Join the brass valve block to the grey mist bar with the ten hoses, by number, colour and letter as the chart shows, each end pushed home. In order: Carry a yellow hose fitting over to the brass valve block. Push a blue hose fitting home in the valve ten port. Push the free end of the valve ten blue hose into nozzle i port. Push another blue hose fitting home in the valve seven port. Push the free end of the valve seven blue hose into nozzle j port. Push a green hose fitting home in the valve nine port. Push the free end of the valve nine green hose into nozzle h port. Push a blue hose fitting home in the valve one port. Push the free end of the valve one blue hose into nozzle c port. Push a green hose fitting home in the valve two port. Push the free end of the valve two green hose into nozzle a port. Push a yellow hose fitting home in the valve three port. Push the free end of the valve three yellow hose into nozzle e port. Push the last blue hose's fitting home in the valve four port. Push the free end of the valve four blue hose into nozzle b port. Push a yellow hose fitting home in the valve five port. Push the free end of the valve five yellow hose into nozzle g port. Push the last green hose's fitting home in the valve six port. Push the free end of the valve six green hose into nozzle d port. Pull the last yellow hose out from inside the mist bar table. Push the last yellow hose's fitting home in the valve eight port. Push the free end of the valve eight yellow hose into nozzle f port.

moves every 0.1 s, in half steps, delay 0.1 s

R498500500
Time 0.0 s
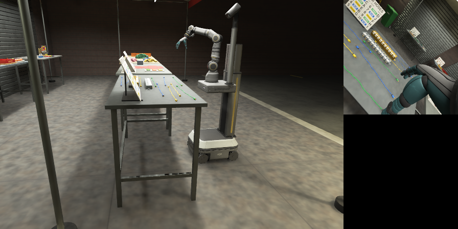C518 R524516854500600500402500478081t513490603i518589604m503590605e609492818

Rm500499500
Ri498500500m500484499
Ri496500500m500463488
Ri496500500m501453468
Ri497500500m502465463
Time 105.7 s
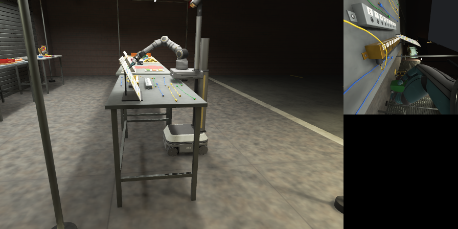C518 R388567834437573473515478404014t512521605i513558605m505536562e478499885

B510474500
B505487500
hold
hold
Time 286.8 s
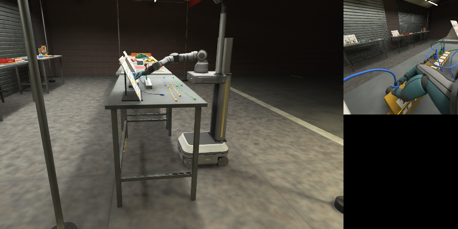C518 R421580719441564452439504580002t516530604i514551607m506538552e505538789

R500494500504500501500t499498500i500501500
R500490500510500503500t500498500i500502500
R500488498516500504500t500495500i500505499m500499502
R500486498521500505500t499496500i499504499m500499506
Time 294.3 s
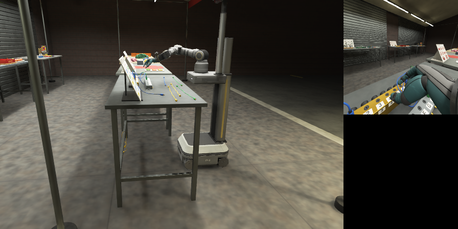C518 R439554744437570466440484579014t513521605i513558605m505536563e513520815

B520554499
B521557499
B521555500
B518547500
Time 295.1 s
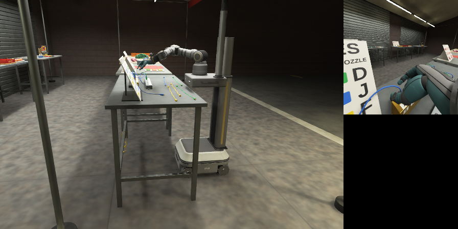C518 R432555708437570467440484579014t513521605i513558605m505536563e505520778

hold
hold
hold
hold
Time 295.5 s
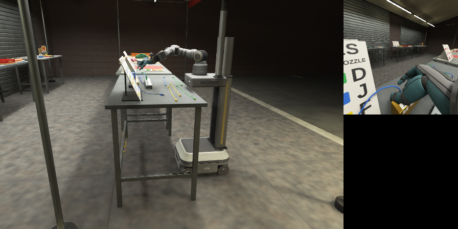C518 R432555708437570466440484579014t513521605i513558605m505536563e505520778

hold
R505492495
R514488486500498500500
R536496461500488498500
R556510440498474498500
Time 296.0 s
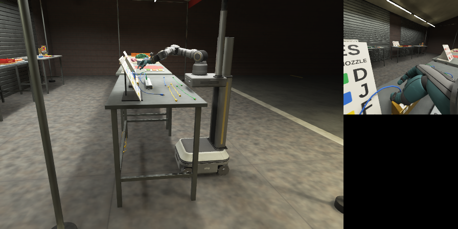C518 R433554707437570466440484578014t513521605i513558605m505536563e505520778

R558522436499458496500
R553528443499444494500
R541530456499434494500e531514551
R536530461497430493500e536522558
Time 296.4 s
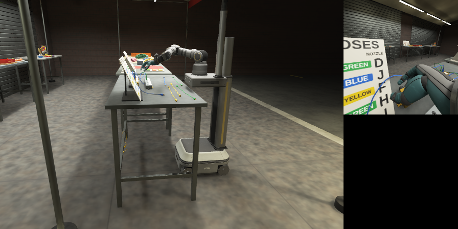C518 R442557697447571454424486564014t513521605i513558605m505536563e506519779

R532530464497428493500
R529530466497428491500
R529532466497426491500
R529532466497426491500
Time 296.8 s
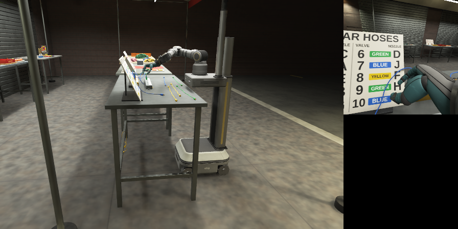C518 R448562691471573438406489532014t513521605i513558605m505536563e511522787

R530532464497426493500
R528532464497428493500
R525530467497434493500
R525532469497438493500e489386438
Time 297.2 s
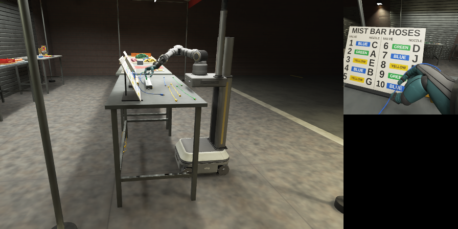C518 R454567685499573432400494494014t513521605i513558605m505536563e513520790

R523532469497442493500
R517524470497442495500
R511516469494440497500
R513510470494436497500
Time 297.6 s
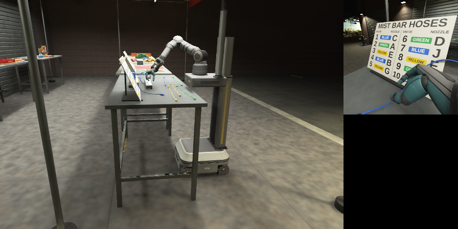C518 R459574680524572435407498463014t513521605i513558605m505536563e511501776

R521518467497430493500
R528532464499428492500
R532542460501428492500e454560428
R537552453501428492500
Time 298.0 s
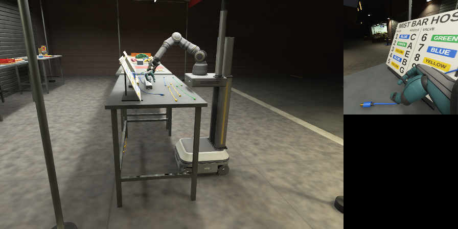C518 R462576675547569446426498433014t513521605i513558605m505536563e507495756

R542558452501434492500
R539562453501450494500
R534558463
R524546473
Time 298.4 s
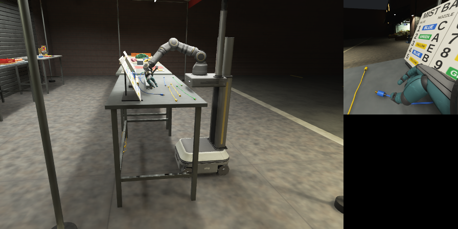C518 R469585668565567465452501412014t513521605i513558605m505536563e501507745

R517532484500496500500
hold
hold
hold
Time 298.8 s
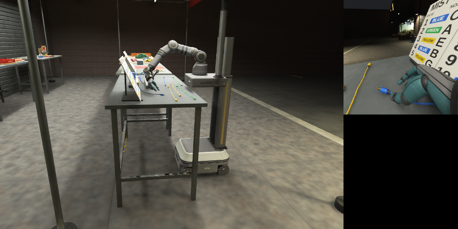C518 R471590665566567467455501411014t513521605i513558605m505536563e499512742

hold
R511504496
R522510487498500500500
R534516479498500502500
R540522474e497506504
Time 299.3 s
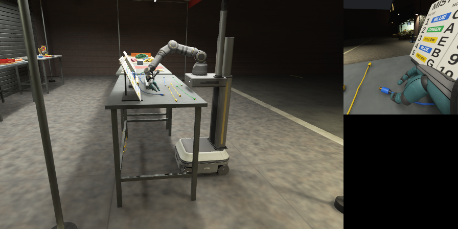C518 R473591664566567467455501411014t513521605i513558605m505536563e499512742

R538526475
R529528482
R520526489
R511522494
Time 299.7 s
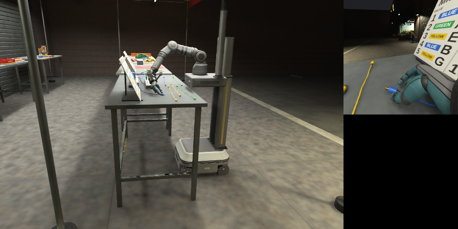C518 R479595661566567466455500411014t513521605i513558605m505536563e499513742

hold
hold
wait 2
R502502500t499506500i500494500
R502504500
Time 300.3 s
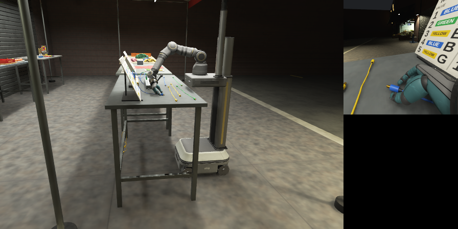C518 R479597660566567466455500411014t513521605i513558605m505536563e498514741

Ri500494500
Rt499506500i500493500
Rt499506500i501493500
Rt499506499i501492499
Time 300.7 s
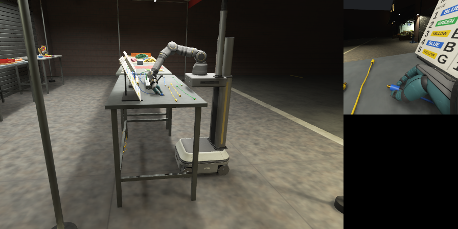C518 R480597660566567466455499411006t514526605i513553606m505537563e498515741

R502502502500500500500
R502496502t499510497i501488496m500500498
R502486502t500516494i502483493m500500497
R500472502t501518493i503481492
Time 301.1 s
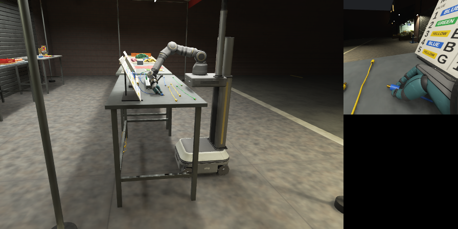C518 R480597660566567466455499411003t514528605i513550606m505537562e498515741

R500460502t501513495i502487495m500500497
R500458502t501508497i502492497
R500468502t501509497m500500497
R500480500
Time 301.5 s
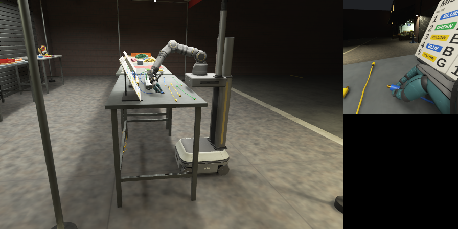C518 R480593660566567466455499411002t513528605i513549606m505537559e499511742

Ri501491497m500500497
hold
hold
Rm500501498
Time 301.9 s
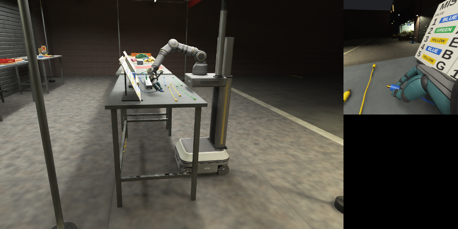C518 R480590660566567466455499411003t513528605i514550606m505537556e500509742

hold
hold
R497488508t501511497i501490497m500500499
R493476519i501489497
R480456554503500509500e515460533
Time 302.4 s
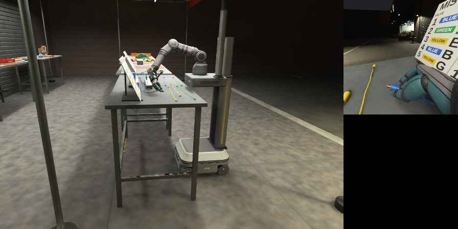C518 R480590660566567466455499411003t513528605i513550606m505538554e500509742

R466440590506498517500e527440549
R458436615509494534500t501512496i502488495e540422557
R457440625515490549500t502514496i503486495e551414552
R457452623517488561500t502516495i503484494e556416547
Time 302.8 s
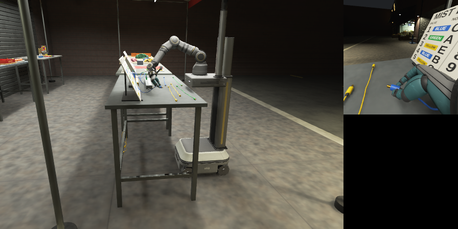C518 R475583670561573468455498411003t513528605i513550606m505538553e503501748

R460460619520486568500t502518493i503482493e560420543
R460466617522486568500t502519492i503480491e563428540
R462470616522486568500t502521491i503478490
R462472616522486568500
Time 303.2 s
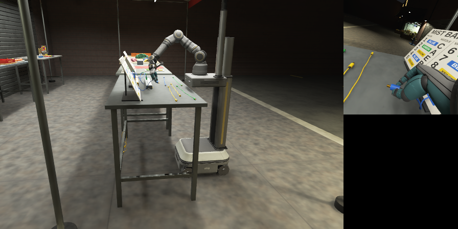C518 R468577689535591478463492408002t514529605i513550606m505538553e512489755

R463474614522486568500
R463474614522486570500
R464476616522486570500e561470550
R464478616522486570500e560480560
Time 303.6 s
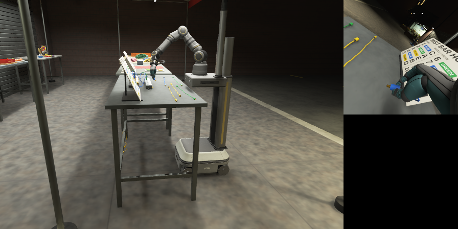C518 R462573704505599488471490405002t514529604i514549606m505538553e522481761

R462480618522486568500t502515495i502484494m500500499e556492571
R462482618522488568500t502509497i501489496
R460490617520488568500i500489496
R460510615519488565500
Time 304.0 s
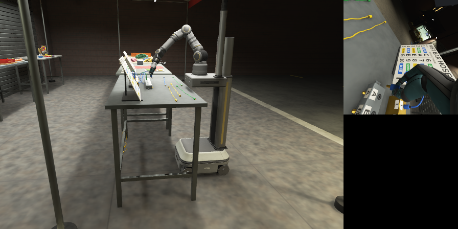C518 R454570724465594499483492402002t514529605i515550606m505538552e530478771

R464534608518488557500t501511497
R472556579514492543500t501513496i502488496
R483566546508496526500t501515495i502486495
R493558519504498513500t501513496i502488496
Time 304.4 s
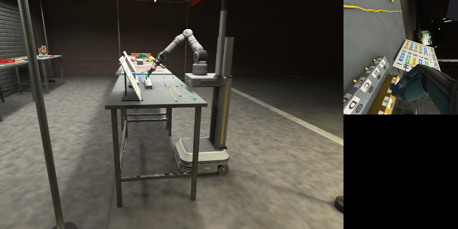C518 R447573741438578504491497400003t514528605i513549606m505538552e535488789

R497544506t501511497i502490497
R500526502
Ri502489496
hold
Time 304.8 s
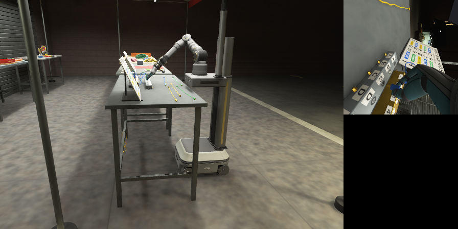C518 R446580743433574504492498400003t515529605i514550606m505538552e534498796

hold
hold
R499504496502500502500
R497508491503500505500
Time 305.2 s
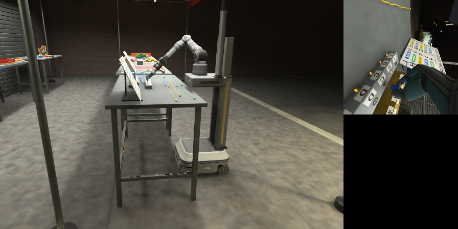C518 R446581744433574504492498400003t514529605i514550606m505538552e534498796

R495510491505500507500
R497510493
R497510495
R499510496502500502500
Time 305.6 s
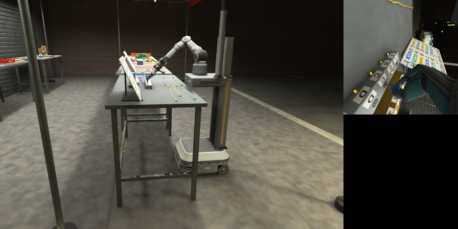C518 R446582743432573506492500400003t514528605i514550606m505538552e533501798

R498512498
R500512498
R500510500
hold
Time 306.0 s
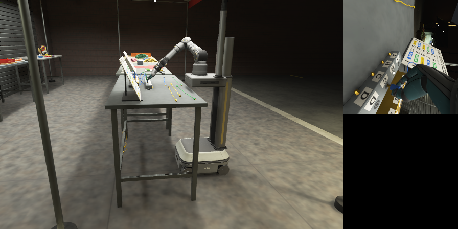C518 R445584742431572506491500400003t514528605i514550606m505538552e533504799

Rt501512496i501488496
Rt502514495i502486495
Rt503516494i503484494
Rt503517494i503482493
